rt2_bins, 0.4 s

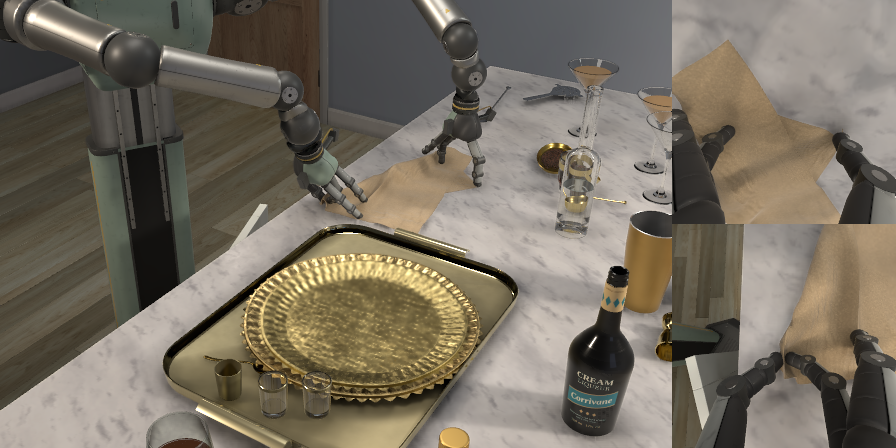R 405 282 19, -26 36 -89, 83 56 -1, 0, tips 0 -9 146, 23 80 144, 0 9 147, -23 91 139. L 419 624 17, -1 -1 -100, 100 8 -2, 113, tips 0 66 144, 23 -102 130, 0 -64 146, -23 -101 130. Camera 1801 -417 861, -77 40 -50, 46 89 0

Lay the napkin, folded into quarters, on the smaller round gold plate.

0 128 128 128 128 128 128 255 128 128 128 128 128 128 128 128 128 128 128 128 123 127 128 128 128 128 42 128 120 130 128 128 128 128 131 129 128 129 129
